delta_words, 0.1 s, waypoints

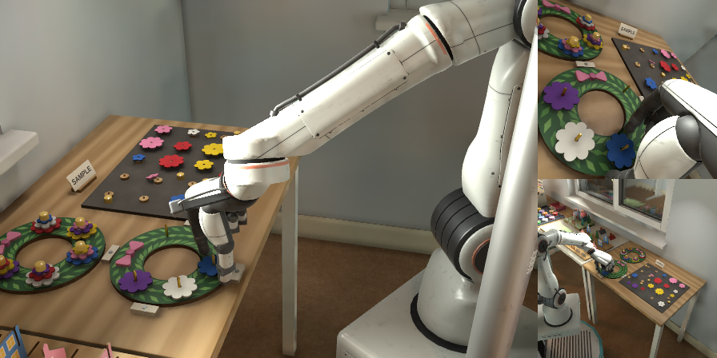R -106 653 825, -1 100 0, -47 -1 89, 43, tips 21 21 177, 21 108 178, 9 62 99, -14 58 89, -31 57 80. Base. Camera 683, -1 52 86, 100 2 0

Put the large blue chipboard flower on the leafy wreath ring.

R down 1 tipaway 0 open 10t500495500i500512500m500500505r500500502l500498503 B500500500
